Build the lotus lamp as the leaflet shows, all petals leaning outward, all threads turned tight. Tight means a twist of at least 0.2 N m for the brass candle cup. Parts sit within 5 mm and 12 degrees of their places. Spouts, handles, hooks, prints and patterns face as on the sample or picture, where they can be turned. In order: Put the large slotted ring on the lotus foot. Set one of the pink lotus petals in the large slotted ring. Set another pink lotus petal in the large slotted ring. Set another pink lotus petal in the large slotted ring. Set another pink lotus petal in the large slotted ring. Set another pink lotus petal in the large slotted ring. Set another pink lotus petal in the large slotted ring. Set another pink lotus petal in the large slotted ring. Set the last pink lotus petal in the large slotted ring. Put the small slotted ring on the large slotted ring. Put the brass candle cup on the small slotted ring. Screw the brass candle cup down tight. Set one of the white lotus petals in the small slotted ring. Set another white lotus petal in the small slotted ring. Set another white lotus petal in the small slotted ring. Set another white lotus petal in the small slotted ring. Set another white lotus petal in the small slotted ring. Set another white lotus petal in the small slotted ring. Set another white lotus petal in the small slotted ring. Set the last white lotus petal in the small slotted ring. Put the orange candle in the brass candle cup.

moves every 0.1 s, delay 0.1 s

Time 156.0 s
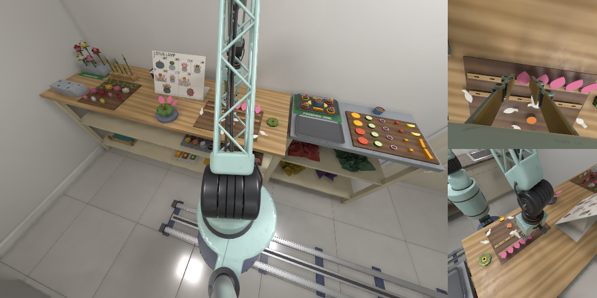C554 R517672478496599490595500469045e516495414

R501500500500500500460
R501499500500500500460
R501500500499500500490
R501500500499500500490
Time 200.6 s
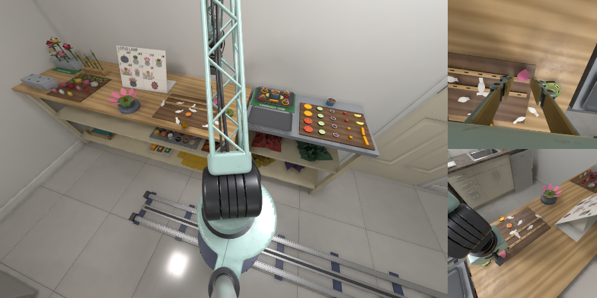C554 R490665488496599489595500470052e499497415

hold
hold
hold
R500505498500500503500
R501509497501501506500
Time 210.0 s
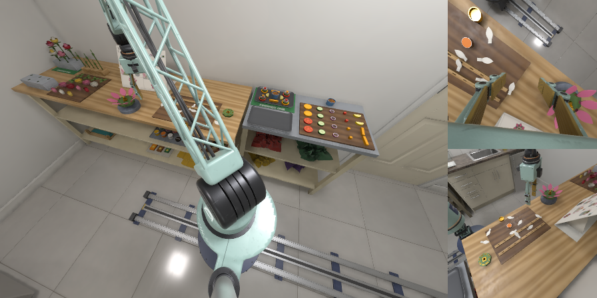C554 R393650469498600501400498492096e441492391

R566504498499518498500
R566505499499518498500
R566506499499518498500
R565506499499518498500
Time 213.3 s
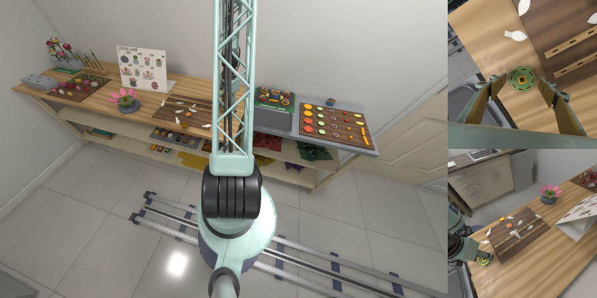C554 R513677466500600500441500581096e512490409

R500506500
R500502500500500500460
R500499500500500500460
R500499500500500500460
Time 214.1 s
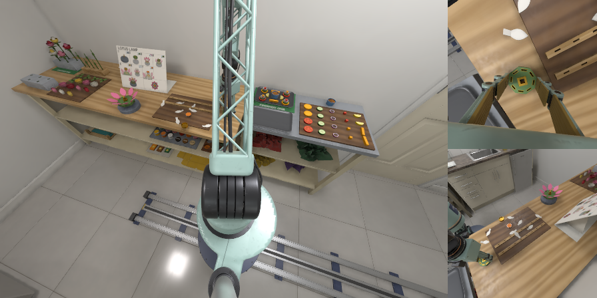C554 R513679466500600500441500581077e512491410

R500500500500500500490
R500499500
R500492500
R498484500
R488476501
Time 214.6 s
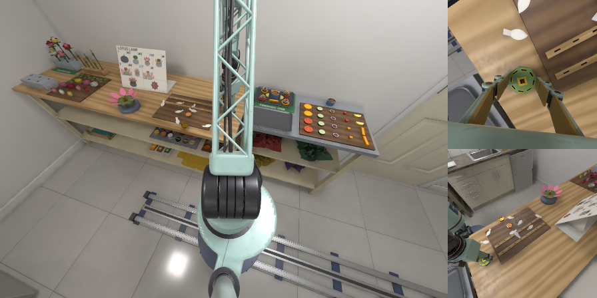C554 R513678466500600500441500581077e511489408

R474473503500499500500
R457474504500497499500
R445479505500496500500
R438484506500494500500
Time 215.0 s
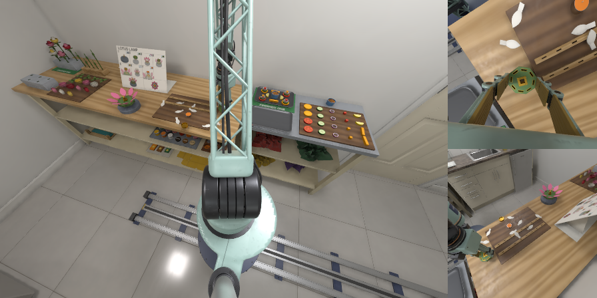C554 R500667467500600500439500579077e500483402

R437485506500491501500
R436487506500489502500
R436488506500489502500
R435489506500488502500
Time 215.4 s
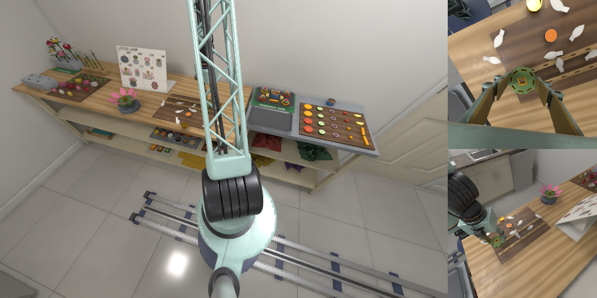C554 R474661470502600500429501571077e484482399

R435489506500488502500
R436490506500488502500
R436490506500488502500
R435491506500488502500
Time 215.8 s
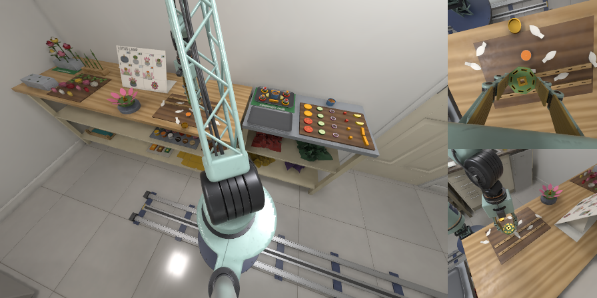C554 R447656472502600500418502557077e469484397

R435491507500487502500
R436491507500488502500
R436492506500488502500
R436492506501488502500
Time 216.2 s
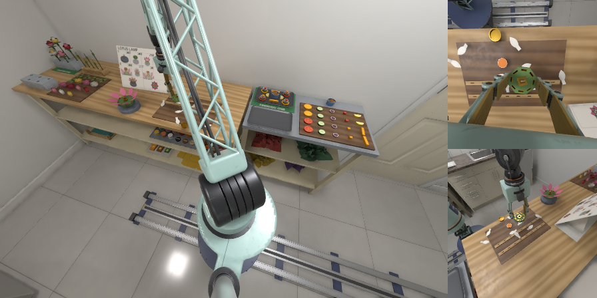C554 R416652476502600499408502540077e454490397

R435492507501488502500
R436492507501488502500
R436492507500488502500
R436494507501488502500
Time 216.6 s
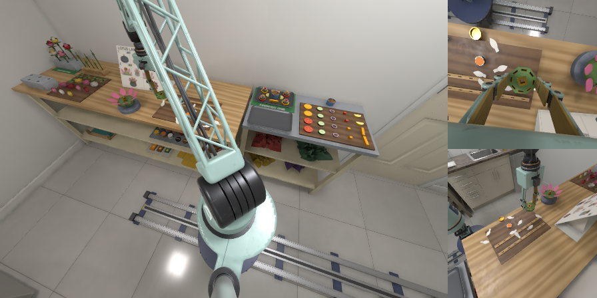C554 R393648478502600499403502525077e440498396

R435494507501488502500
R436494506501488502500
R436495507501488502500
R436496507501489502500
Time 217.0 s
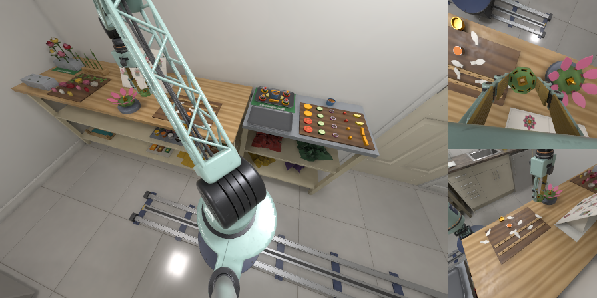C554 R365645481502600499400502508077e425510397

R435498507501491502500
R436500507501493502500
R439504507501495503500
R452511506
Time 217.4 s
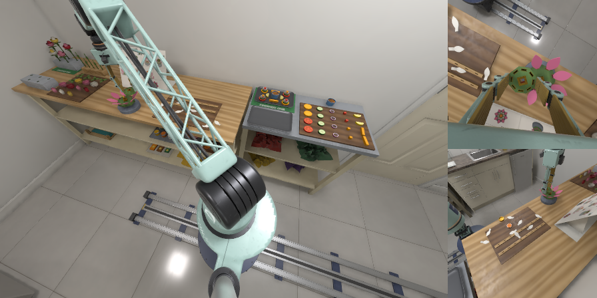C554 R339644484502600499400502495077e410531399

R466517505
R483519504501500502500
R494516503
R500510502
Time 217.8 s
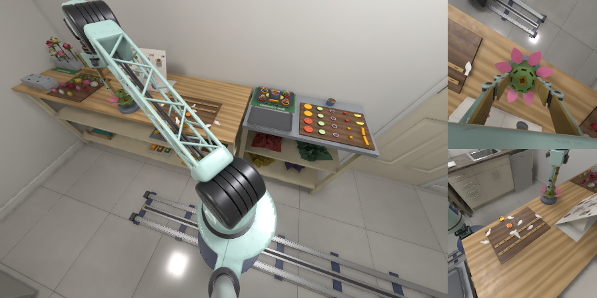C554 R326650485501600499400501494077e404543400

hold
hold
hold
hold
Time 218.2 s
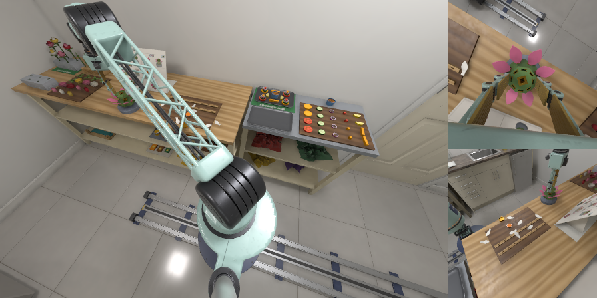C554 R326652485500600500400500494077e404542400

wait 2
R500501499
R500503499
R500504499
R500505499
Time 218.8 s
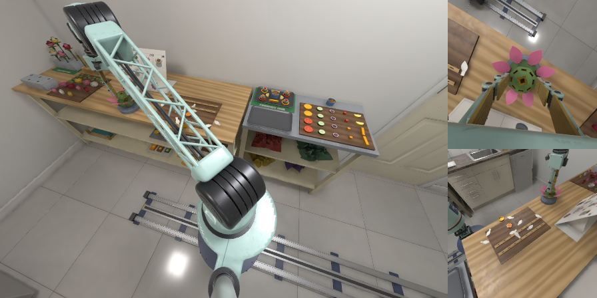C554 R326653485500600500400500494077e404542400

R500505500
R500505500
R500505500
R500505500
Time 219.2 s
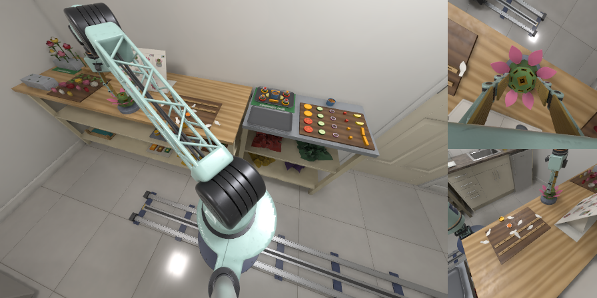C554 R326655485500600500400500494077e404543401

R500505500
R500507499
R500507499
R500504499
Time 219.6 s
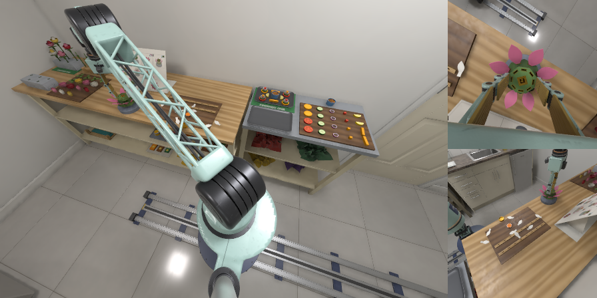C554 R326658485500600500400500494077e404544401

R500503499
hold
hold
hold
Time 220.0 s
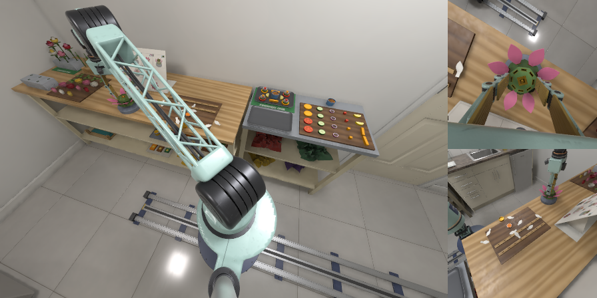C554 R326659485500600500400500494077e404544401

R500503499
R500505499
R500505499
R500505499500500500510
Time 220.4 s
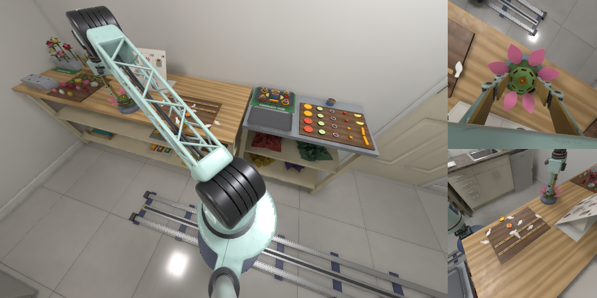C554 R326659485500600500400500494077e403545401

R500505499500500500509
hold
hold
R500499500
